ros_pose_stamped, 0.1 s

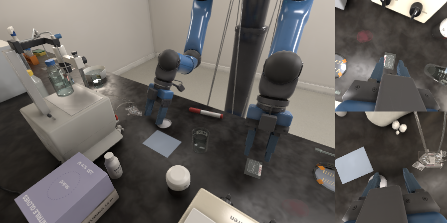R 705 -81 21, 43 -10 -90, -23 -97 0, 66. L 708 300 66, 38 7 -92, 17 -99 0, 38. Camera 1088 324 461, -60 -52 -60, -61 79 -7
right_pose: {position: {x: 0.7048, y: -0.0810, z: 0.0208}, orientation: {x: 0.968, y: -0.111, z: 0.223, w: 0.025}}
right_gripper: {position: 0.0660}
left_pose: {position: {x: 0.7085, y: 0.2996, z: 0.0660}, orientation: {x: -0.976, y: -0.084, z: -0.198, w: 0.019}}
left_gripper: {position: 0.0385}

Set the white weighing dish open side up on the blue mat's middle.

right_pose: {position: {x: 0.7041, y: -0.0792, z: 0.0283}, orientation: {x: 0.968, y: -0.111, z: 0.223, w: 0.025}}
right_gripper: {position: 0.0720}
left_pose: {position: {x: 0.7090, y: 0.2995, z: 0.0655}, orientation: {x: -0.977, y: -0.084, z: -0.197, w: 0.019}}
